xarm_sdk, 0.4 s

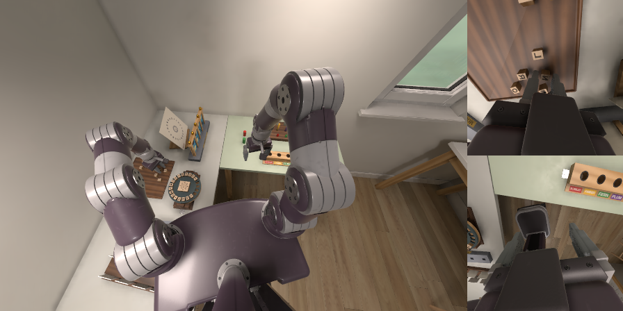R 358 -208 1009, 0 0 -100, 0 -100 0, 94. L 497 305 829, 0 0 -100, 77 -64 0, 27. Base. Camera 9 -15 1644, 50 -12 -86, -23 -97 0
right.set_servo_cartesian([357.7, -207.6, 1008.5, 180.0, 0.1, 0.0])
right.set_gripper_position(850)
left.set_servo_cartesian([497.2, 304.9, 828.6, 179.8, -0.1, 50.2])
left.set_gripper_position(248)
base.move(0.0, 0.0, 0.0)

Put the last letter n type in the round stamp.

right.set_servo_cartesian([357.5, -207.8, 1008.5, 180.0, 0.1, 0.0])
left.set_servo_cartesian([496.9, 304.5, 827.6, 179.8, -0.2, 50.2])
left.set_gripper_position(4)
base.move(0.0, 0.1, 0.0)
